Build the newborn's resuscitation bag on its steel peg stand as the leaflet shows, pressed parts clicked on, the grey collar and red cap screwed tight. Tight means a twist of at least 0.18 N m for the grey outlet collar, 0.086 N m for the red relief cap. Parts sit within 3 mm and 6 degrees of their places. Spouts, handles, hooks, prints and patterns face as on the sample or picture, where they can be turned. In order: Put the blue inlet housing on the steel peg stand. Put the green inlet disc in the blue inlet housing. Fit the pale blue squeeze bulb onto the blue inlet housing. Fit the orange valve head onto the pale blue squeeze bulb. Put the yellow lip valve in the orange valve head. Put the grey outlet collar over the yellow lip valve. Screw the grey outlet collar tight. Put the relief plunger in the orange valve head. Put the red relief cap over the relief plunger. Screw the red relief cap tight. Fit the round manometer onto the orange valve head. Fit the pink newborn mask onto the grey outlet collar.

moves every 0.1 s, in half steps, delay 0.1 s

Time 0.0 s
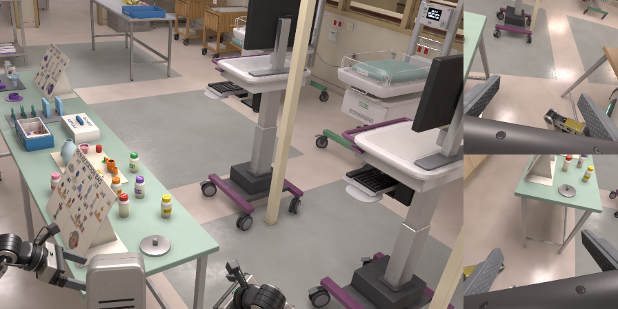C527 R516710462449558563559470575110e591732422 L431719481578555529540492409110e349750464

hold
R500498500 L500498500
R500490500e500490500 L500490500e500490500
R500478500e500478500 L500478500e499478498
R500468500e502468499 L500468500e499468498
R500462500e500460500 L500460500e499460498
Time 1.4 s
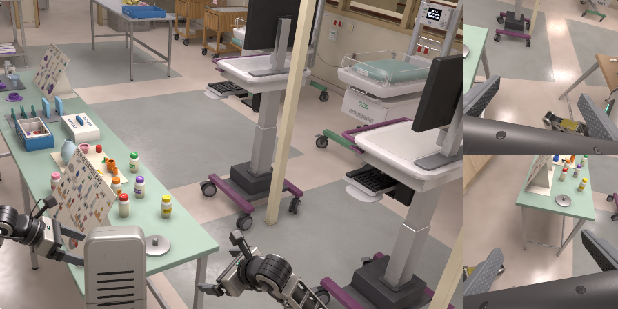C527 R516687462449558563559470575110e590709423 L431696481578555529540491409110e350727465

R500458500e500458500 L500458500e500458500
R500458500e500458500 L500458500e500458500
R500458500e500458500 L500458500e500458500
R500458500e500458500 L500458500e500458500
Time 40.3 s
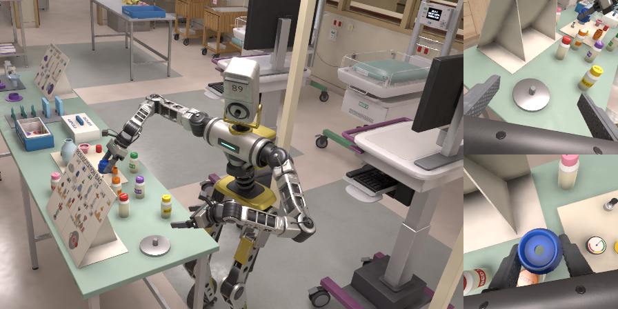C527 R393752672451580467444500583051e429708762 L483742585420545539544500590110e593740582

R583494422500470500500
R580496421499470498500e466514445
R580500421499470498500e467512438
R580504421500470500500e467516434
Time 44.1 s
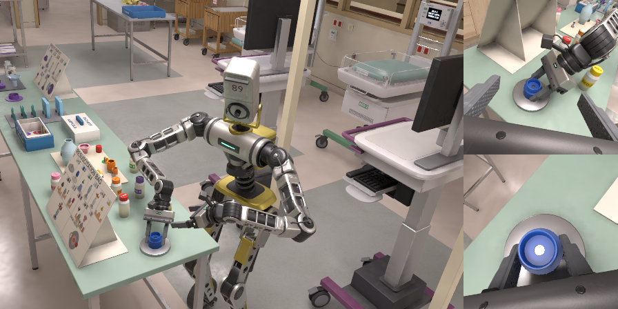C527 R459783594495580441400500509070e426735689 L483742585420545539544500590110e593740582

hold
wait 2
R501478513500502500500
R498456525500506500500
R480444542500520500500
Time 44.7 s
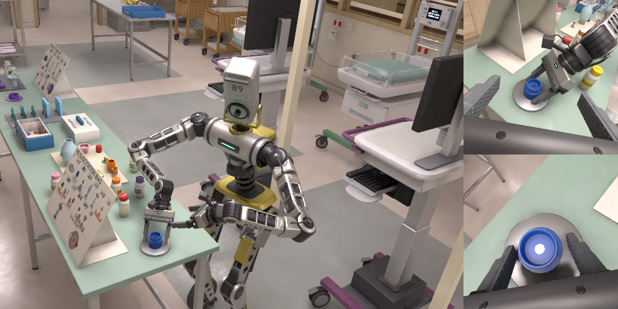C527 R459779596494580441401500510070e425733691 L483742585420545539544500590110e593740582

R462440557500532500500
R451442566500536500500
R446446569502538499500e477470546
R442450571502538499500e480468547
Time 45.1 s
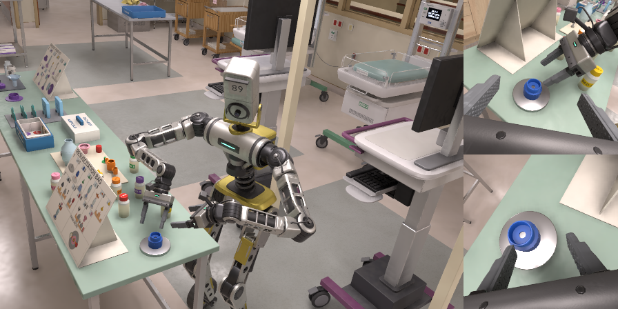C527 R451767609481580444406500533070e420728700 L483742585420545539544500590110e593740582

R439454572500538500500e484474551
R438462577500538500500e486476557
R438472581502538499500
R439478583502538499500
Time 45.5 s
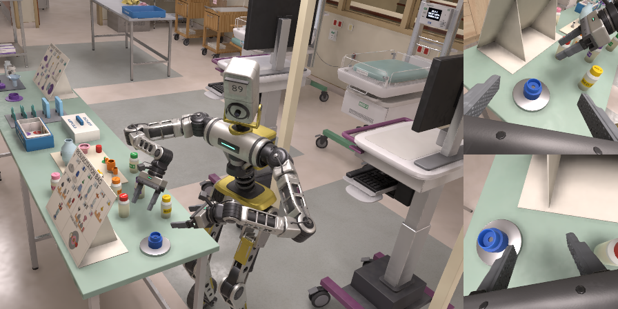C527 R437757625466580451419500558070e416722713 L483742585420545539544500590110e593740582

R438484586501538502500
R439488587501538502500
R441492587500538500500
R441496587502538499500
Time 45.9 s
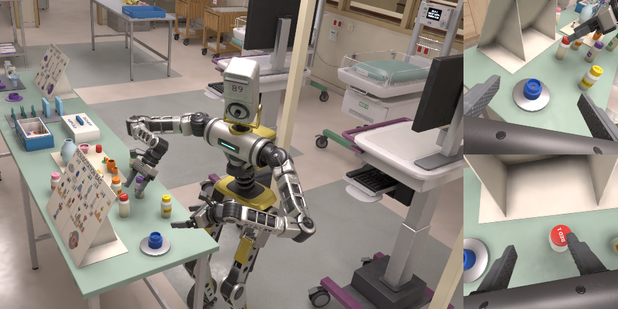C527 R424754644453580463439500579070e416719730 L483742585420545539544500590110e593740582

R441498587502538499500
R441500587500538500500
R443502588500538500500
R446504589500538500500
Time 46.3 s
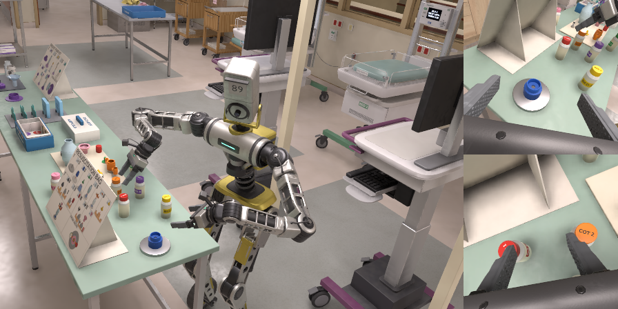C527 R410754664445581479465500593070e420715746 L483742585420545539544500590110e593740582

R447504590500538500500
R448506592502538499500
R450510591502538499500
R452512592500538500500
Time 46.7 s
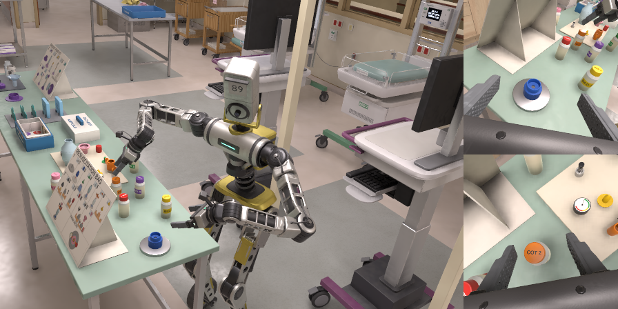C527 R398755684441581496493500600070e427710760 L483742585420545539544500590110e593740582

R455512593501538502500
R458514594501538502500
R459518594500538500500
R462520594500536500500e529484531
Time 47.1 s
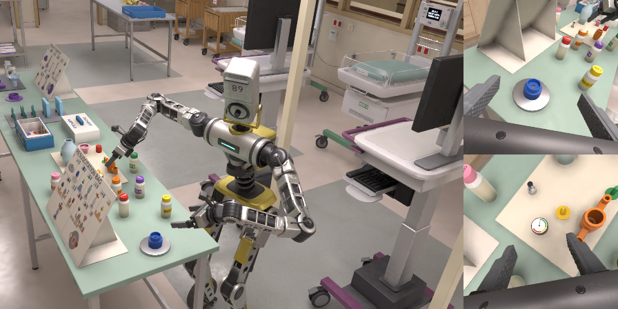C527 R388758705442581513522500598070e434704769 L483742585420545539544500590110e593740582

R465520595502536499500e525492526
R466520595500538500500
R468522594500538500500
R471526595500536500500
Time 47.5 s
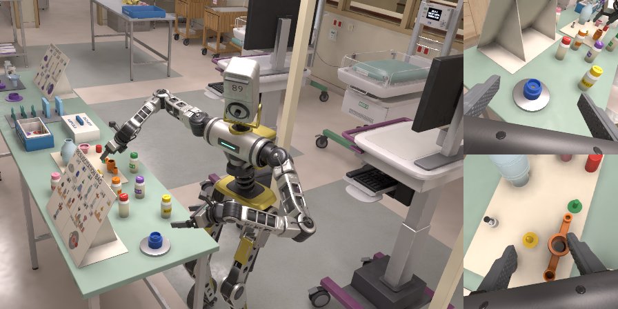C527 R380763726449581529549500587070e440702774 L483742585420545539544500590110e593740582

R473526589500536500500
R481522575500530500500
R487516552500520500500
R493508528500510500500
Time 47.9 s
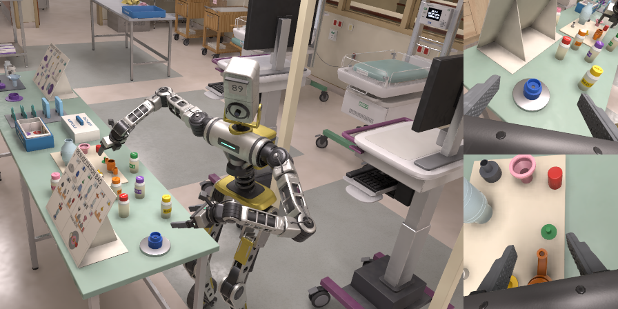C527 R375768744457581540569500573070e442701775 L483742585420545539544500590110e593740582

hold
R500498500
hold
hold
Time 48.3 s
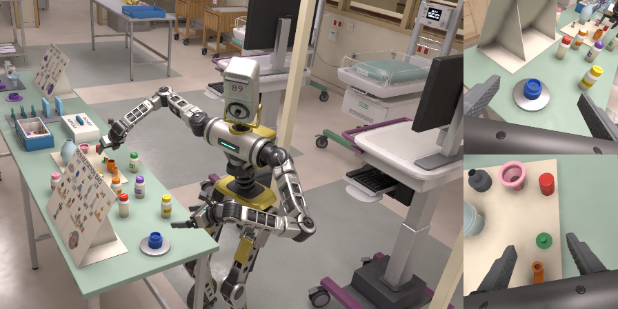C527 R375768746458581541571500571070e442701775 L483742585420545539544500590110e593740582

R500500500
R497510503500500500460
R493528508500502500460
R488540512502500499460
R485544516500500500486
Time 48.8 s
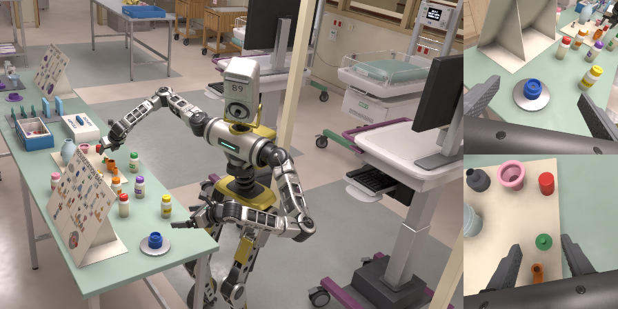C527 R373772747459581542571500570030e440701774 L483742585420545539544500590110e593740582

R486538513
R490530511
R494520505
hold
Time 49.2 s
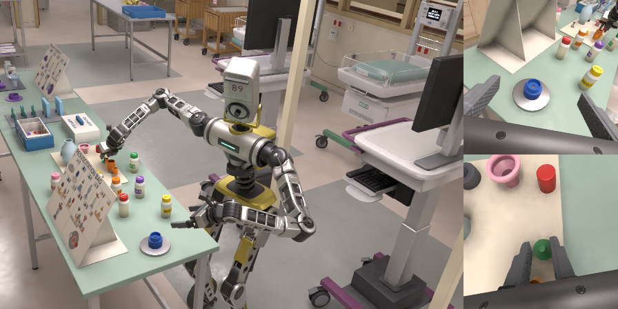C527 R371780750459581542571500570026e438703772 L483742585420545539544500590110e593740582

hold
hold
R500500500500500500474
hold
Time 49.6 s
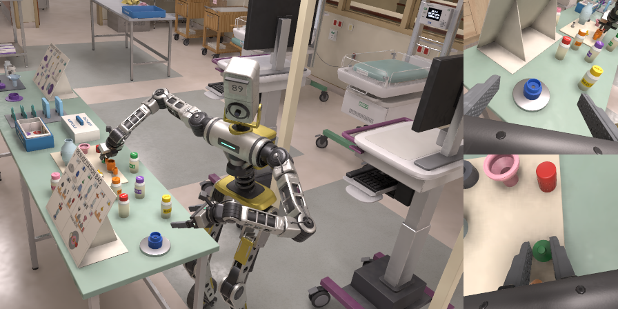C527 R371781750459581541571500570024e438703772 L483742585420545539544500590110e593740582

hold
hold
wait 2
R500476500500498500500
R500454496500494500500
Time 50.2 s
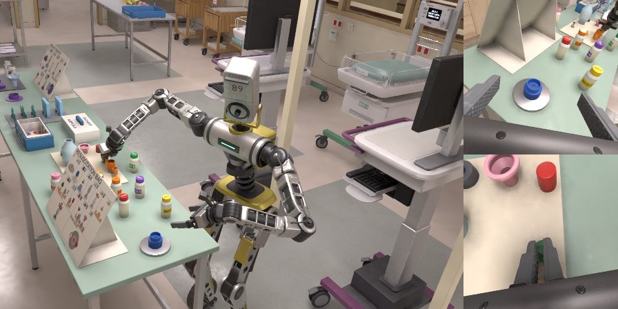C527 R371780750459581541571500571009e439702773 L483742585420545539544500590110e593740582

R506440469500482500500
R511438438500470500500
R515442418500466500500
R517448408502464499500
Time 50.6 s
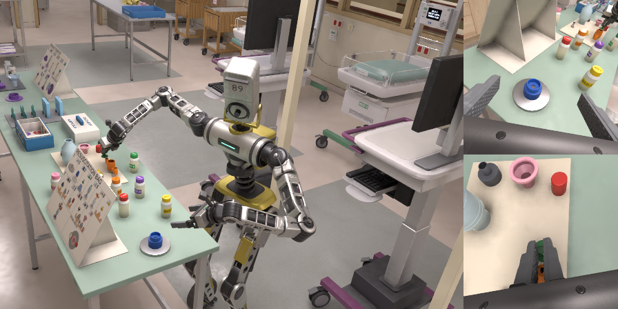C527 R372767741452581534558500581009e442700775 L483742585420545539544500590110e593740582

R522454404500464500500
R526460402500464500500
R532466402500464500500
R539472403500464500500
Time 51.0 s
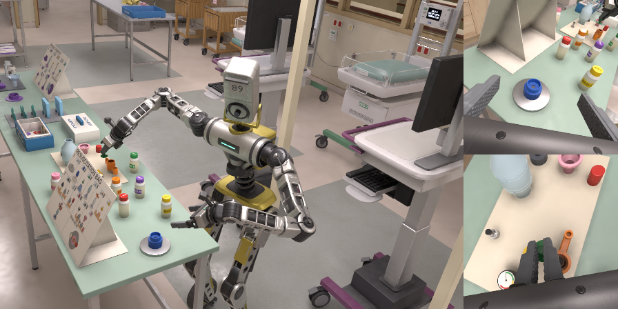C527 R378757719445581520534500594009e438702772 L483742585420545539544500590110e593740582

R543478403500464500500
R546482404500464500500
R549486405500464500500
R553490405499464498500
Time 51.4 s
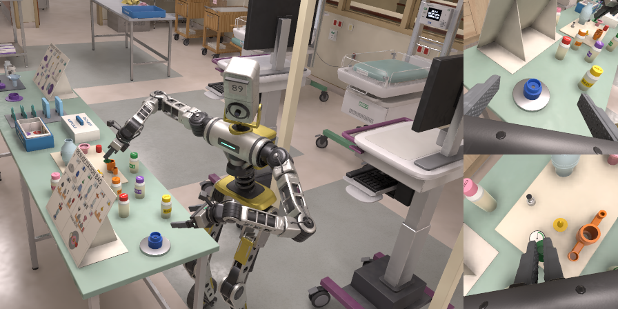C527 R388752698441581504506499600009e432706765 L483742585420545539544500590110e593740582

R556492406499464498500
R556494406498464501500
R559496407498464501500
R559496409500464500500e465520434
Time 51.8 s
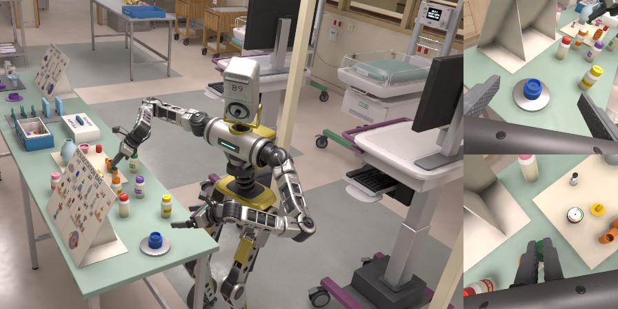C527 R401750677442581487479500598009e424712754 L483742585420545539544500590110e593740582

R561498408500464500500
R562500410500464500500
R565504411499464498500
R566506413499464498500
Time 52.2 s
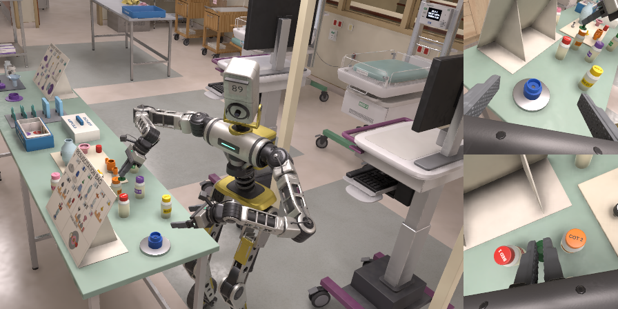C527 R415750657448581472453500588009e418717737 L483742585420545539544500590110e593740582

R568508414500462500500
R569510415500462500500e494516419
R570514417500464500500e497514422
R572516416499464498500e502512422
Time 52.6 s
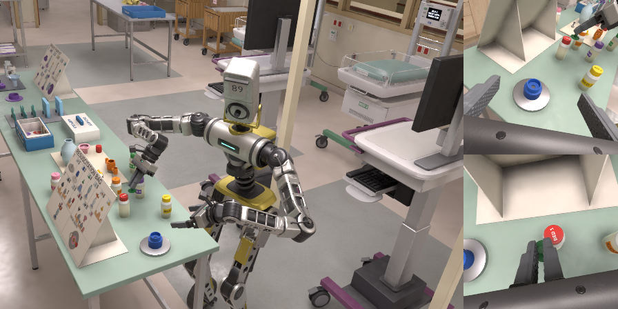C527 R430752638458581459430499571009e416721718 L483742585420545539544500590110e593740582

R573518418499464498500
R573518420498464501500
R575520424498464501500
R575522428500464500500
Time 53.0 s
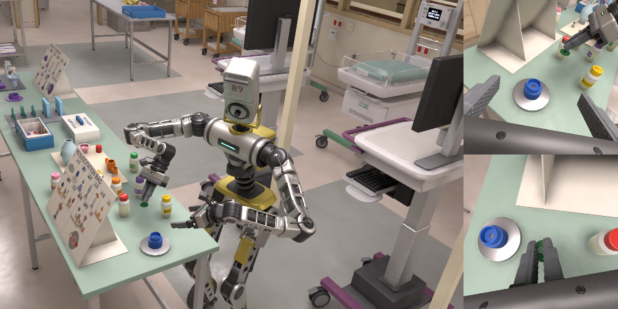C527 R446756620471581449413499549009e419725701 L483742585420545539544500590110e593740582

R562520439500470500500
R549518453499478498500
R532512470499484498500
R520508482500490500500
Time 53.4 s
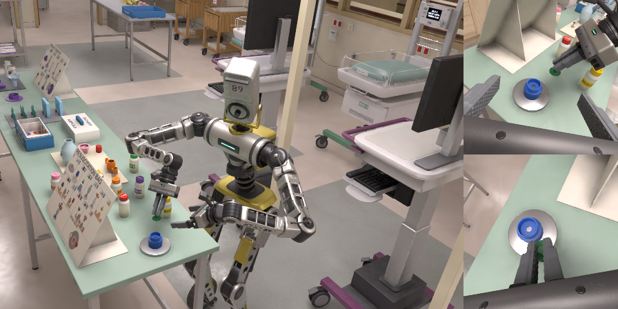C527 R459761607482581444405500530009e422727692 L483742585420545539544500590110e593740582

R513504490500494500500
R506502495
R502502499
hold
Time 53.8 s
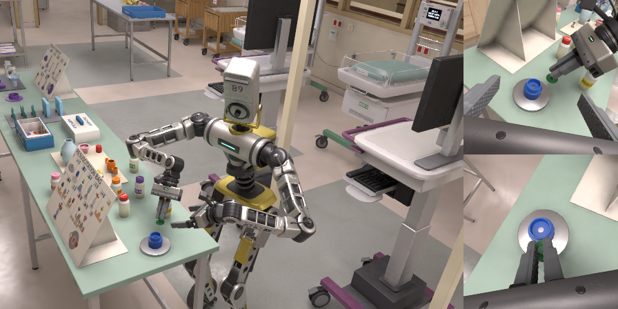C527 R462761605484581444404500527009e423728690 L483742585420545539544500590110e593740582

R500500500
hold
R498500496
R495506480
R491512462
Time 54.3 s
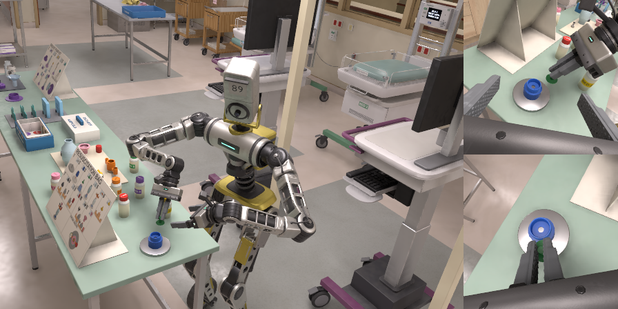C527 R461762605484581444404500527009e424728689 L483742585420545539544500590110e593740582

R487520453
R485526454
R490526469
R497524488
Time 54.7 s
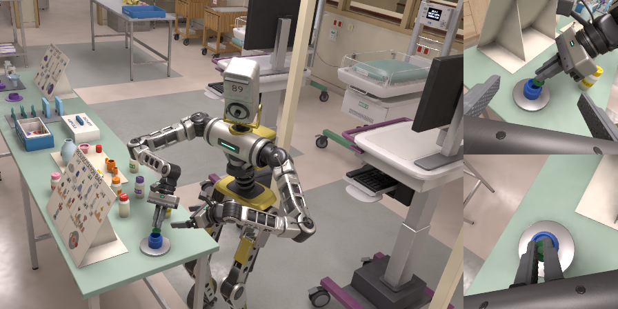C527 R459767595484581444404500527009e427730684 L483742585420545539544500590110e593740582

R500524500e500504504
R501522502
R500512500
hold
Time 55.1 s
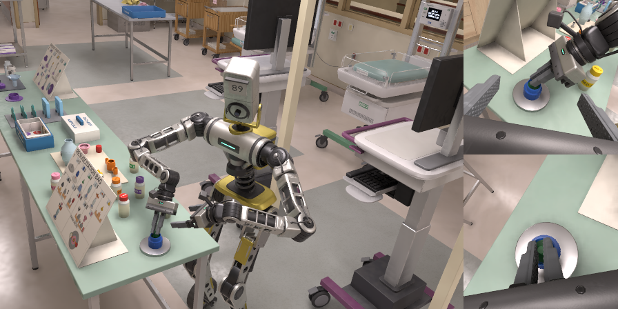C527 R459771594484581444404500527009e427731685 L483742585420545539544500590110e593740582

hold
R500500500500500500517
hold
hold
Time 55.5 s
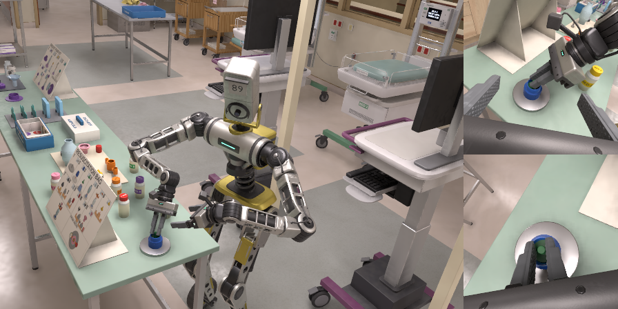C527 R459771594484581444404500527026e427731685 L483742585420545539544500590110e593740582

hold
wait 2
R502480510500502500500 L500500500500500500470
R501460526500504500500
R480456547500512500500
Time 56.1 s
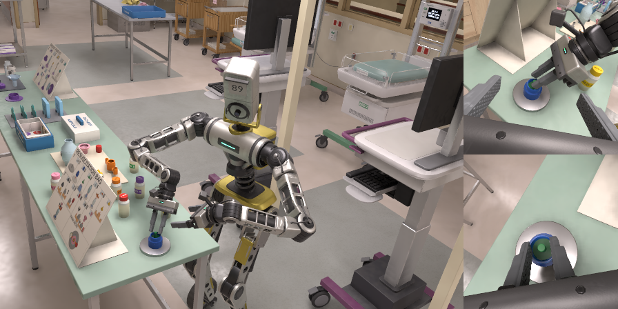C527 R459767597483581444404500528026e426730686 L483742585420545539544500590080e593740582

R455460565500518500500 L498504501
R438466575500522500500 L493518503
R430474578500524500500 L487536506501500502500
R428482579500524500500 L482556508503500505500
